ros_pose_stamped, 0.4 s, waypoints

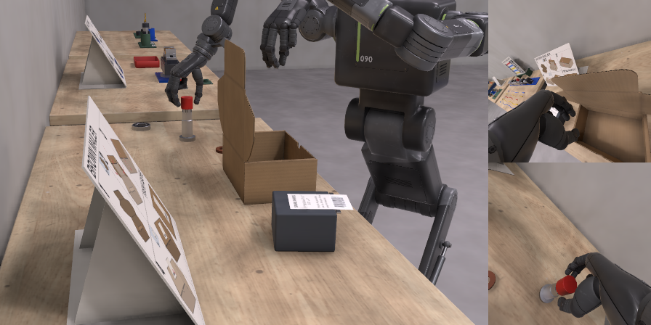R 321 -484 117, 1 1 -100, 88 -47 0, 44, tips 15 17 124, 24 76 125, 6 76 125, -10 41 62, -22 39 58. L 497 -73 292, 0 0 -100, -100 0 0, 22, tips 15 -28 124, 24 -65 125, 6 -65 125, -10 -40 66, -22 -39 60. Base. Camera 1673 645 495, -79 -54 -31, -57 82 1
right_pose: {position: {x: 0.3206, y: -0.4844, z: 0.1170}, orientation: {x: -0.857, y: -0.516, z: -0.004, w: 0.001}}
right_gripper: {position: 0.0443}
right_thumb: {thumb_x: 0.0147, thumb_y: 0.0167, thumb_z: 0.1245}
right_index: {index_x: 0.0240, index_y: 0.0760, index_z: 0.1255}
right_middle: {middle_x: 0.0064, middle_y: 0.0759, middle_z: 0.1252}
right_ring: {ring_x: -0.0100, ring_y: 0.0409, ring_z: 0.0622}
right_little: {little_x: -0.0218, little_y: 0.0387, little_z: 0.0577}
left_pose: {position: {x: 0.4971, y: -0.0732, z: 0.2920}, orientation: {x: -0.707, y: 0.707, z: 0.003, w: 0.000}}
left_gripper: {position: 0.0224}
left_thumb: {thumb_x: 0.0151, thumb_y: -0.0279, thumb_z: 0.1245}
left_index: {index_x: 0.0238, index_y: -0.0655, index_z: 0.1252}
left_middle: {middle_x: 0.0061, middle_y: -0.0652, middle_z: 0.1250}
left_ring: {ring_x: -0.0097, ring_y: -0.0400, ring_z: 0.0661}
left_little: {little_x: -0.0217, little_y: -0.0391, little_z: 0.0599}
base: {forward: 0.0000, left: 0.0000, turn_left: 0.000}

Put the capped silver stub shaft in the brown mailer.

right_pose: {position: {x: 0.3198, y: -0.4852, z: 0.1148}, orientation: {x: -0.866, y: -0.484, z: -0.106, w: 0.061}}
right_gripper: {position: 0.0520}
right_thumb: {thumb_x: 0.0155, thumb_y: 0.0136, thumb_z: 0.1244}
right_index: {index_x: 0.0242, index_y: 0.0802, index_z: 0.1255}
right_middle: {middle_x: 0.0059, middle_y: 0.0806, middle_z: 0.1251}
right_ring: {ring_x: -0.0100, ring_y: 0.0409, ring_z: 0.0647}
right_little: {little_x: -0.0209, little_y: 0.0393, little_z: 0.0597}
left_gripper: {position: 0.0221}
left_thumb: {thumb_x: 0.0152, thumb_y: -0.0280, thumb_z: 0.1245}
left_index: {index_x: 0.0238, index_y: -0.0657, index_z: 0.1252}
left_middle: {middle_x: 0.0068, middle_y: -0.0650, middle_z: 0.1255}
left_ring: {ring_x: -0.0098, ring_y: -0.0401, ring_z: 0.0660}
left_little: {little_x: -0.0216, little_y: -0.0391, little_z: 0.0601}
base: {forward: 0.0000, left: -0.0002, turn_left: 0.000}
